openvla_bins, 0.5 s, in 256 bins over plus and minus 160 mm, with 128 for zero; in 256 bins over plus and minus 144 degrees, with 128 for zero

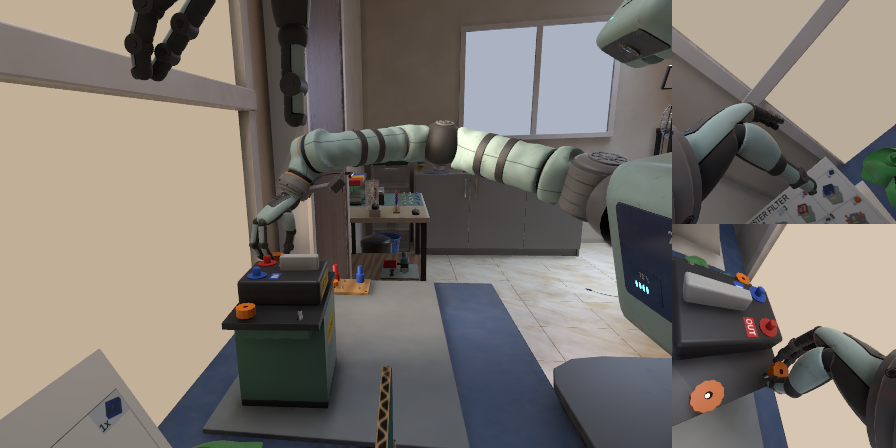R -107 57 733, 5 98 21, -85 15 -50, 17, tips 13 22 104, 19 51 105, 5 53 105. L -72 -88 262, -30 92 26, 94 33 -7, 81, tips 13 10 103, 18 -89 104, 3 -90 105. Base. Camera 413, -4 -98 -22

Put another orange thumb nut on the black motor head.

128 137 129 128 128 128 6 128 128 128 128 128 128 128 128 128 128 128 128 128 128 128 255 128 128 128 128 128 128 128 128 128 128 128 128
